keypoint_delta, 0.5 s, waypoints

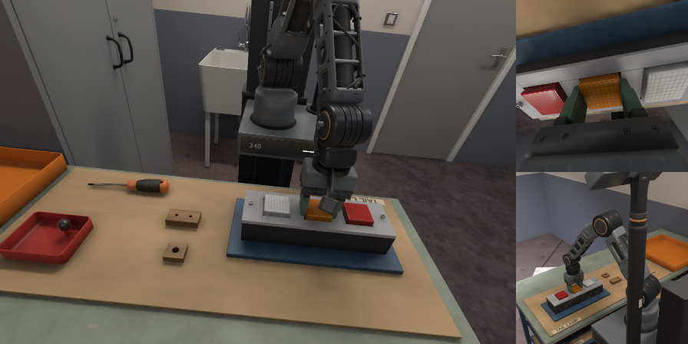R 158 367 400, 0 100 0, -100 0 6, 53. Base. Camera 461, 5 58 81, 100 -8 0

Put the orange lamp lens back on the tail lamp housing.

R500500500510500499490500501 B500500500
